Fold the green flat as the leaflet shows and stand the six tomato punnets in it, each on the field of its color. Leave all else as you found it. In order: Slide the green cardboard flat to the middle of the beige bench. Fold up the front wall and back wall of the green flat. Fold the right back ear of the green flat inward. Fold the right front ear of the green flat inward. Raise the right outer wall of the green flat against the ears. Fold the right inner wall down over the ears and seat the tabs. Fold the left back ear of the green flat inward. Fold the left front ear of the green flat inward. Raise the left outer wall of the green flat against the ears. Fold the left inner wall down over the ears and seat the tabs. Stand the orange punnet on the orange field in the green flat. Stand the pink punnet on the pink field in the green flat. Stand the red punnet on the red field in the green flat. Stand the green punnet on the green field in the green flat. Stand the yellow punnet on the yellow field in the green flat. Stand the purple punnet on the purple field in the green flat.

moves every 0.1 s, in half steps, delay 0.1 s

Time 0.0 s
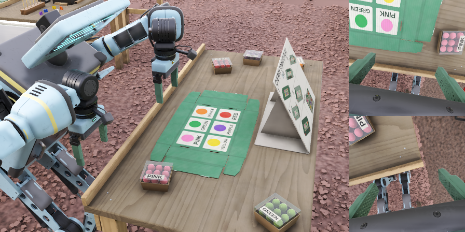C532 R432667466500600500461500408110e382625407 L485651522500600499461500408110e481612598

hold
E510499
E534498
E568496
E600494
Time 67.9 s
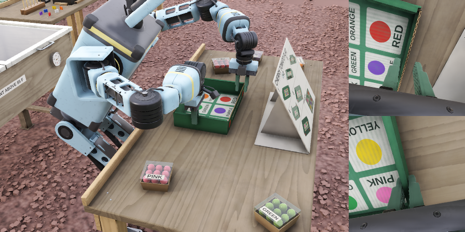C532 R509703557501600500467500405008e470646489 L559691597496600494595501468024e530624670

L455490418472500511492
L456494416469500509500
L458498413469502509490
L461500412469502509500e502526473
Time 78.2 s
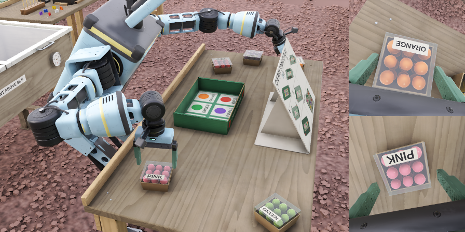C532 R476695483500600500402500518105e398650478 L639701683556582494490500400100e532649700

L498500500500500500486
hold
R500500500
hold
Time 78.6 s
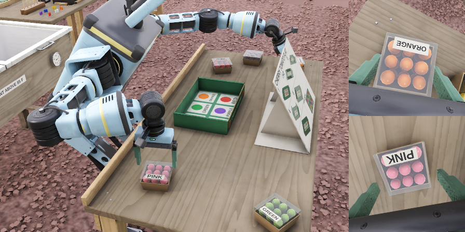C532 R475695483500600500402500518105e398650478 L639701683556582494490500400089e532649700

hold
L500500500500500500497
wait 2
L498480498
L490458494
L471444482500496500500
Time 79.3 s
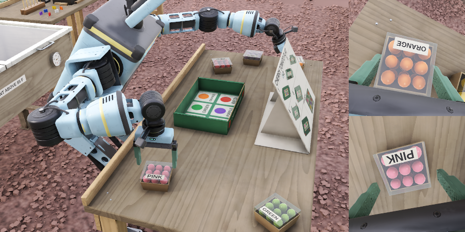C532 R476695483500600500402500518105e398650478 L638698683556582494490500400088e532648700

L451446472500494500500
L437448465500488500500e474438549
L423452458500476500500
L413460450500468502500
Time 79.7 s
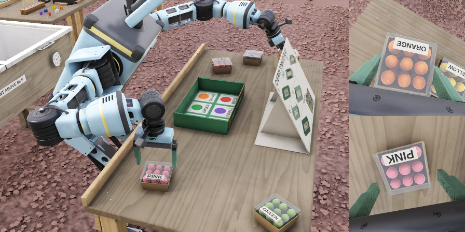C532 R475695483500600500402500518105e398650478 L627686676557582499498500400088e528637711

L408470447500466502500
L407480445500468500500
L407488445500468500500
L405494444500466502500
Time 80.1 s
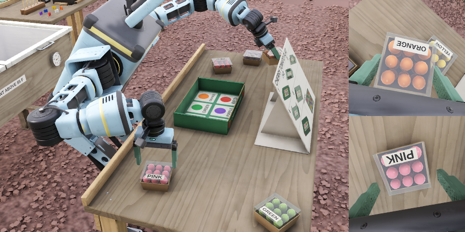C532 R475695483500600500402500518105e398650478 L607681665555582513523500403088e524626714

L405498444500466502500e504470464
L405498444500466500500e505470458
L405498444500466500500e507476451
L405500444500466502500e510480444
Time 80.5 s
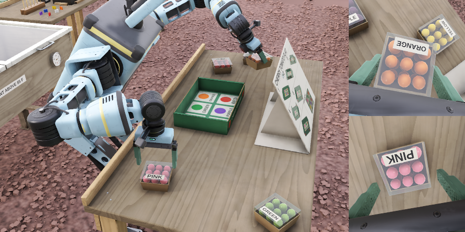C532 R475695483500600500402500518105e398650478 L586680653550582526547499412088e524620707

L405500444500466502500e510482436
L405498442500466500500e509484430
L405500444502466500500e507486431
L405498444500466502500e504488427
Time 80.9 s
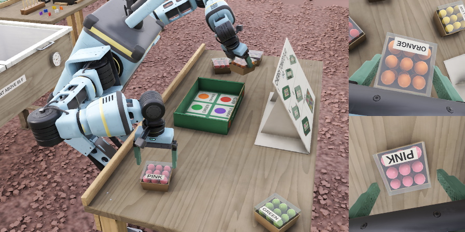C532 R475695483500600500402500518105e398651478 L565680641542582538568499426088e526616695

L405500444500468502500
L405500442500468500500
L405502442500466500500
L405504444500466502500
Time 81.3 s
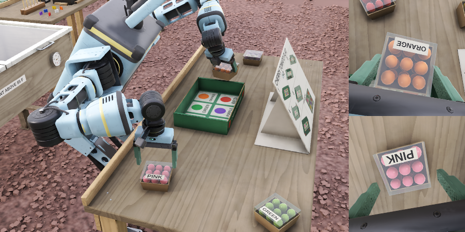C532 R475695483500600500402500518105e399651478 L544680629531582547584499445088e526614679

L405512446500466502500
L424514456500472500500e492506436
L462508478e494502466
Le498500492
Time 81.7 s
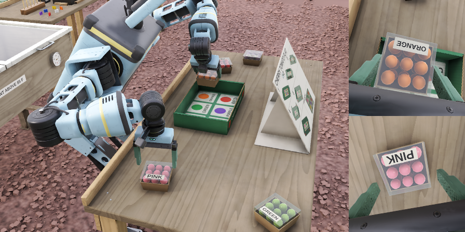C532 R475695483500600500402500518105e398651478 L527683618520582553594500465088e525615663

hold
hold
hold
R501508496 L499530496500498500500
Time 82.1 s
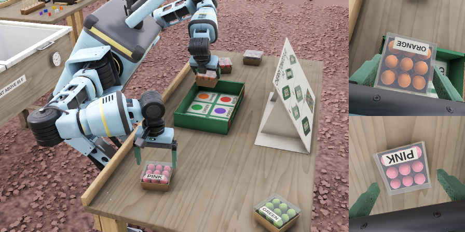C532 R475695483500600500402500518105e398651478 L526683618520583553594500465088e525615663

R502516491500498500500 L497560495
R501526487 L497564497
R497528488500500500495 L498550500e506522488
R498522492 L495538505
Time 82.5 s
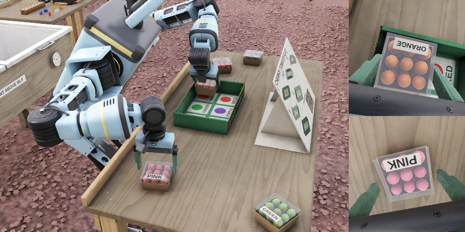C532 R476699481500600500401500517103e398651478 L526694618519583553594500466088e526620660

R499514496 L496526509
R500508500 L497518507
L498512502
hold
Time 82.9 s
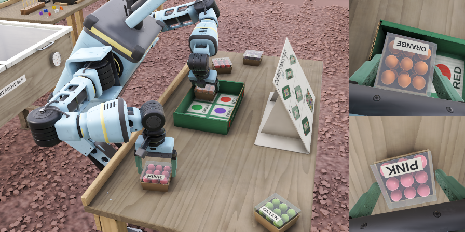C532 R475702481500600500401500517100e398651478 L526699619519583553594500466088e527623660

hold
R500500500500500500486 L500506502500498498507
hold
L500504500500500498500
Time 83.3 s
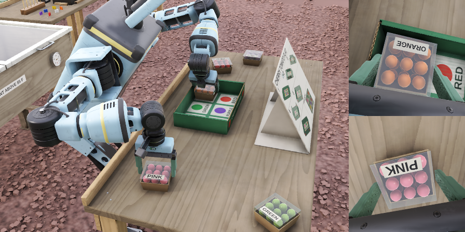C532 R475702481500600500402500517090e398651478 L525699619518583553594501466094e528624660

L500504500
hold
R500500500500500500497
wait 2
R503478503 L500470502
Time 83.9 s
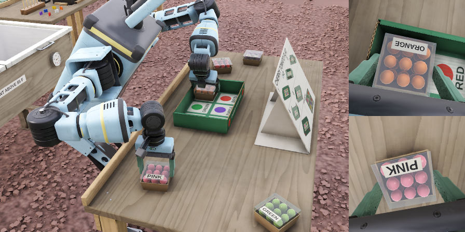C532 R475702481500600500402500517088e398651478 L526700619518583553594501466094e528624660

R505456513 L501438506500502498500
R513442538 L507434523495514503500
R523438563500502500500 L515450546490526510503
R530444577500504500500 L521468563489530515500
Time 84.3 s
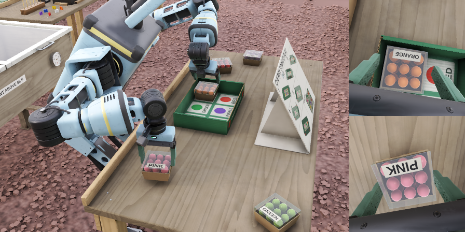C532 R477692486500600500402500518088e400650477 L526688622520585549591502459095e527618665

R532454585500506500500 L522482569489532515500e499490605
R532468587500506500500 L520492569489532515500e494498610
R533476589500506500500 L520498571489532515504e491512613
R534484593 L523502573489532515500e483516615
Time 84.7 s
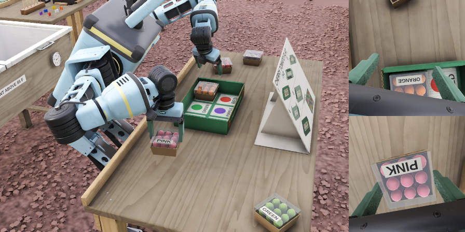C532 R484683505500600499402500522088e413647475 L531685637521591537578507438102e527616689

R536488594502504500500 L523502573489532515500
R536494592502506500500e588474509 L520502571489532515500
R534498593500506500500e591472514 L522502571489532515503
R534500593500506500500e595474521 L522502571489534515500
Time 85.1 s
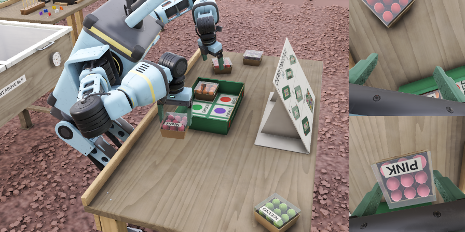C532 R492681526500600500403500526088e432642475 L536685653518595524559509420105e522620714

R534500595502506500500e597478529 L522502571489534515500
R536498594502506500500e599476539 L522502571489532513500
R536498592500506500500e596476544 L520504571491532514500
R536500592500506500500e594478552 L522508571491532514500
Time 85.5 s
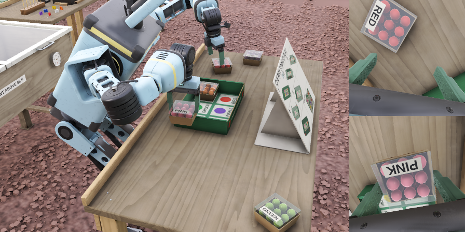C532 R499682547500600500405500530088e454637481 L541686669512599511536506407105e511628734

R536502592500506500500e592484559 L522518567489532515500
R534508593502506500500e584490563 L517534558489534515500
R532514587502504500500e574494561 L512546542491532512500
R520512551500502500500e544496541 L507532523494518508500
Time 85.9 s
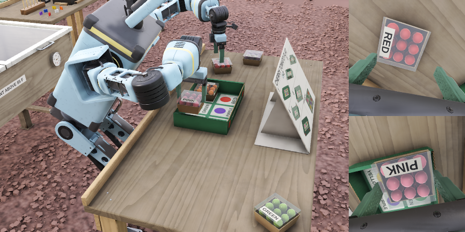C532 R507683567500600500406500534088e474633494 L546691683502600502512501401105e501636746

R506504515 L503510505498506502500
hold
hold
hold
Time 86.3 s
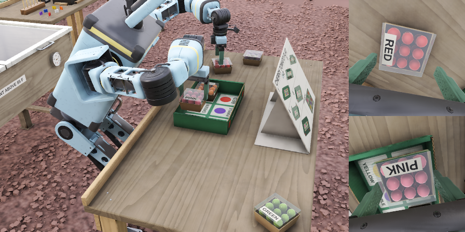C532 R508684571500600500406500535088e480632499 L546694685500600500506500400105e500638747

L500500502
L500500502
L500500502
hold
hold
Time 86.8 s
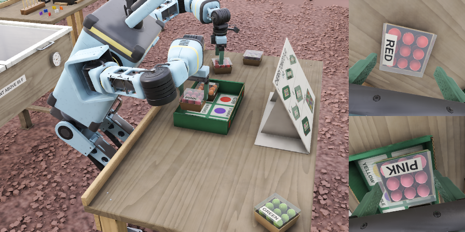C532 R508684571500600500406500535088e479632499 L546694685500600500506500400105e500638747

hold
R499506506500498500500 L506506507500498500500
R498518511 L511516512500496500500
R498534509500498500500 L512526509
R500546502 L513530503500500500495
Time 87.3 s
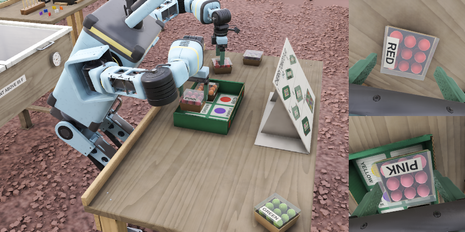C532 R508686572500600500406500534088e480633500 L547696687500600500508500400105e500639747

R500552500 L508524500
R498548498 L504514501
R493536497
R493526495
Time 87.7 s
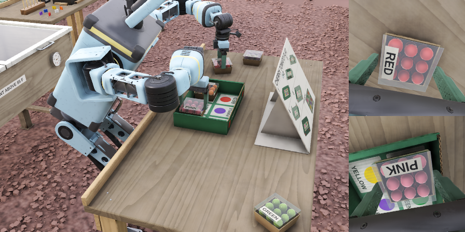C532 R508697573500600500406500533088e481639500 L549701687500600500508500400100e501640747

R495518497
R498512498
hold
hold
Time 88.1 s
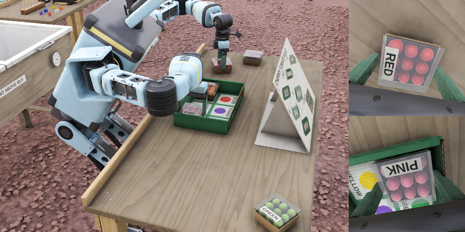C532 R507701572500600500406500533088e481642499 L550701687500600500508500400100e501640747

R500500498500500500507 L500500500500500500486
hold
hold
hold
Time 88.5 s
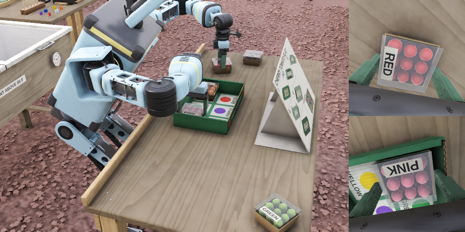C532 R507701572500600500406500533094e481642499 L550701687500600500508500400089e501640747

hold
L500500500500500500497
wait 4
L500500498
hold
hold
hold
R498466500e498476502 L499480494
R501434496e492458500 L498458484e502494500
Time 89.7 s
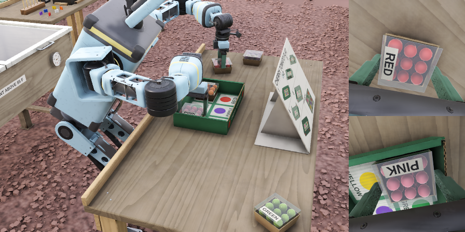C532 R507701572500600500406500533094e481642499 L549700687500600500508500400088e501640747

R513428466494492499500 L499440459500504500500e523470476
R525442431489482498500 L501436432500508500500e540456458
R534466406487480499500 L502442411500512500500e549458446
R536488397485480499503 L499456406500516500500e551462437
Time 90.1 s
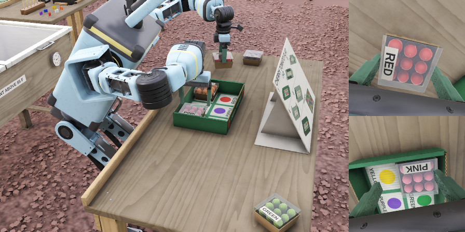C532 R511687562501600495403502525095e476634496 L549688676500600500504500400088e505635742

R536498399485478497500 L500464402500518500500
R536500399487478497505 L500474400500518500500
R538502397487480497500 L499486396500516500500
R538502397485480497500 L501492395500516500500
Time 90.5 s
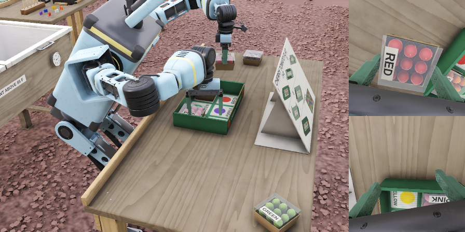C532 R519686539504599485401506509100e467635489 L549681654500600500490500400088e517627727

R536502399485480497500 L499496396498518500500e540486413
R536500399485480497503 L499498398498518500500e533484410
R538500397487478497500 L499500398500516500500e529490405
R538500397487478497500 L501502395500516498500e525496404
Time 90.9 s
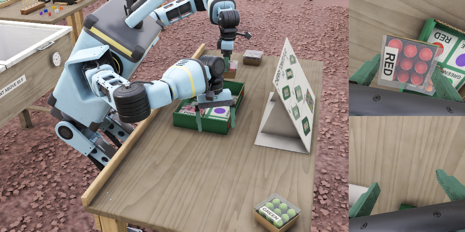C532 R527686517509597476401507493103e460637484 L549680630500600500478500403088e526624707

R538502399485480497500 L501510395500518498500e520504401
R538500399485480497500 L498514404498516500500e514506409
R538500399487478497500 L499512443498510500500
R536500399487478497500
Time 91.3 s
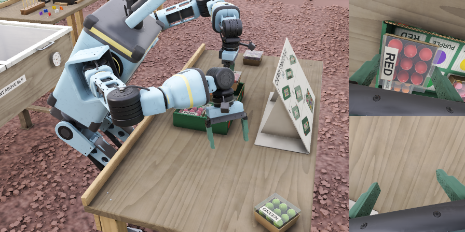C532 R536686494515594468403507476103e456639482 L548683609499600500466500406088e530625686

R537500401485478497500e493500497 L500500502
R539500401485480497500e500500500
R540500398487480497500e507502503
R538502399487478497500
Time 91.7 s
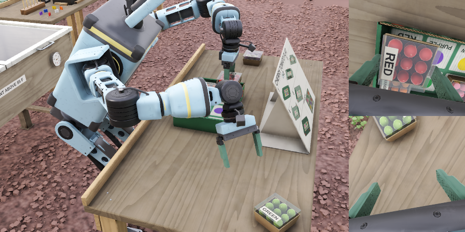C532 R544687471522590462408505461103e455639481 L548683608500600500465500406088e531625684

R538502399485478495500 L500498500
R539508403485478495500
R537528411487478497500
R531544427487480497500
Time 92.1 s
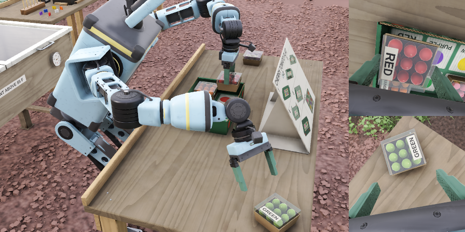C532 R552688449530585457416502445103e458641482 L548683608500600500465500406088e531625684

R519534459
hold
hold
hold
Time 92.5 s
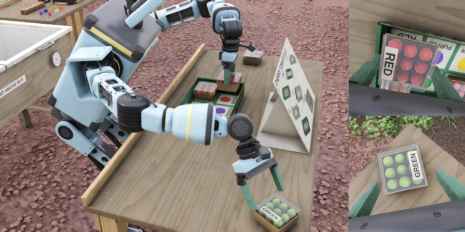C532 R555694441534583455420500440103e461645484 L548683608500600500465500406088e531625684

hold
hold
R513520493500498500500 L496528501
R526536486 L495556503
R527536484500498500500 L498562502
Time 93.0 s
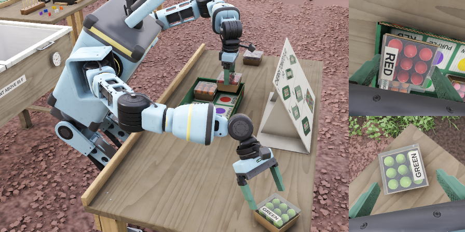C532 R556695441534583455420500440103e462646484 L548685608500600499465500406088e531626684

R520524481500498500497 L500552502
R511516485 L499538504
R506510490 L501526504
L501516504
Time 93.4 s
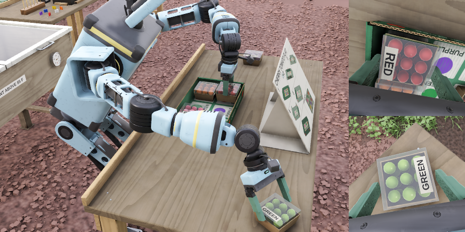C532 R561701437534583456421500439100e469649489 L548697609500600500465500406088e532632684

L502510502
hold
hold
R500500500500500500486 L500500500500500500507
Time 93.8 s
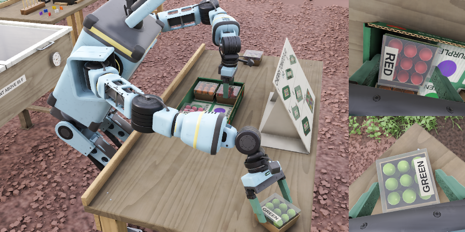C532 R561702437534583456421500439100e470650489 L548700609500600500465500406088e533633684

hold
hold
hold
hold
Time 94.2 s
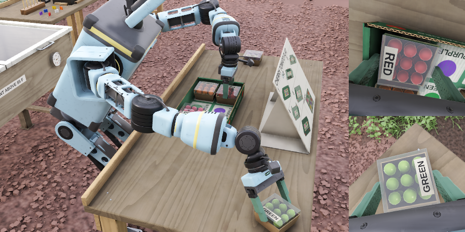C532 R561702437535583456421500439088e470650489 L548700609500600499465500406094e533633684

R500500500500500500497
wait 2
R499480504 L500468500
R497456515 L505436505
R487438542 L534428521498500490500e488458521
R479434570 L564444539494498483504
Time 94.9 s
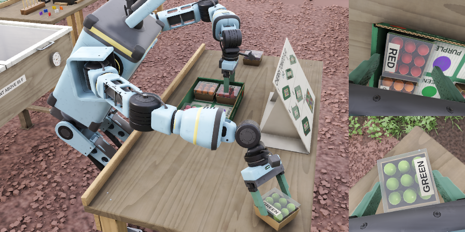C532 R560696439534583456421500439088e469647488 L550691610501600499465500406095e532630685

R475440588500494500500 L583466551493498479500
R473452597500490500500 L591490555493500479506
R471466599500490500500e457480483 L595500556493500479500
R472476601500488500500e466482487 L595502556493498479503
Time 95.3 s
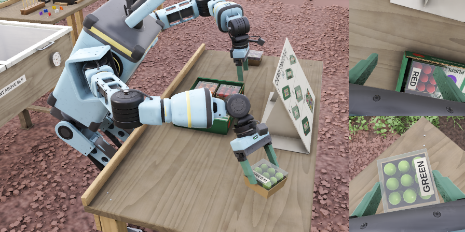C532 R555684459537582457424500435088e458641482 L568685621516598494466500406101e530627695

R471486605500488500500e477492491 L593502557493498477500
R469494606500490500500e482494494 L595502556493498477500
R469500606500490502500e491492498 L595504556493498479500
R471500605500488502500 L595502556493500479500
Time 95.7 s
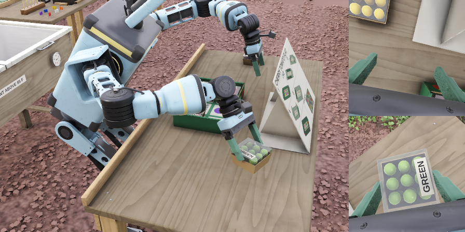C532 R548682481540582460430500429088e451639480 L589685634532594489468500405104e529630703

R471500607500488500500 L593504557493500477500
R471500607500488500500 L591510557493498477500
R471500607500488500500 L583528551491498479500
R471500607502490500500 L571546539491498479500e502534510
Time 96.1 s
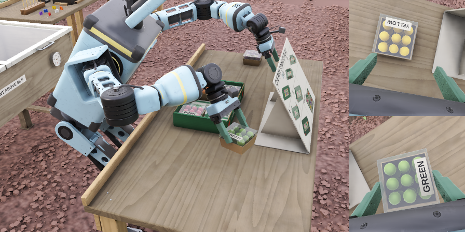C532 R541681504544582463436500423088e452638481 L610687647547587485468500405104e528636708

R471500607502490502500 L540534522e501518504
R471500605500488502500 L512512506499500494500
R469500606500488500500
R469500606500490500500e551478534
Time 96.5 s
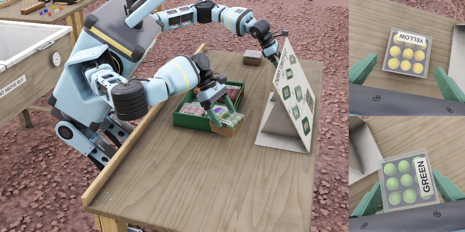C532 R535681528546582468443500418088e459635484 L617693651554582482469500405104e529640710

R471500605500490500500
R473500605500488500500
R471500605500488500500
R471500605500488502500
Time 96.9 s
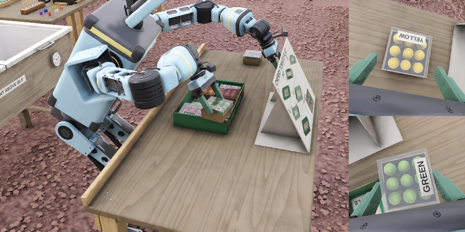C532 R528682551549582472450500413088e471631492 L617693651554582482469500405104e528640710

R471498605500488502500
R471500605500490500500e563478578
R471500605500490500500
R471502605500488500500
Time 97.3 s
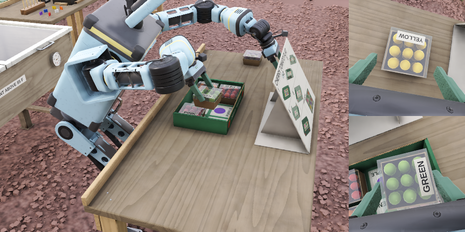C532 R521682574551582475457500410088e486628508 L617693651554582482469500405104e528640710

R470510603500488500500e547480596
R473514597502490500500e533468599
R483510559e516476562
R494504518500498500500e504492519
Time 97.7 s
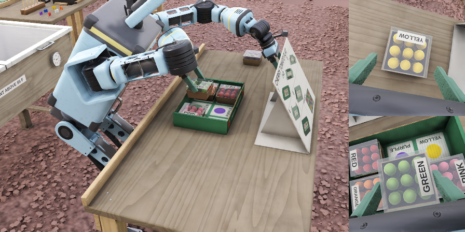C532 R515684595553582480464500407088e496623529 L617693651554582482469500405104e529640710

R500500498
hold
hold
hold
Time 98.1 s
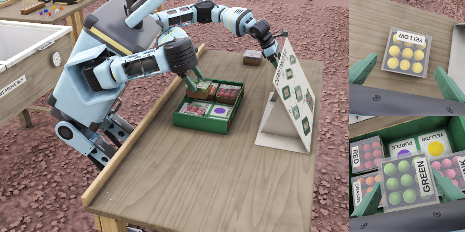C532 R515684596553583480464500407088e497622532 L617693650554582482469500405104e528640710

R500532502500498500500 L510518498
R501562504500496500500 L521536493
R499566504 L526538490
R498552502 L527524492500500500496
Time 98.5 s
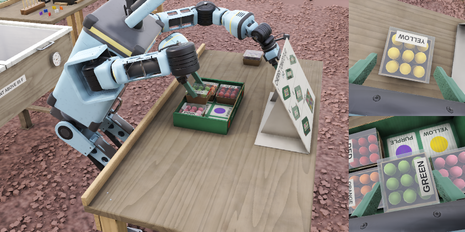C532 R515693597553583481466500406088e498626533 L620698650554583482469500405104e530642707

R494536501 L517514494
R492526502 L510508498
R494518501 L504504499
R498512500
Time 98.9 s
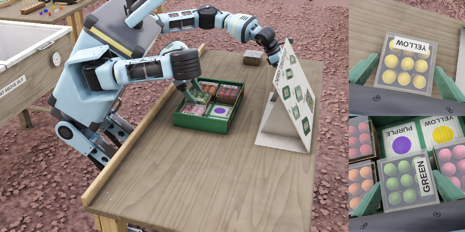C532 R514701597553583481466500406088e501631535 L623701648554583482469500405100e531645702

L500500500
hold
hold
R500502500500500500507 L500500500500498500485
hold
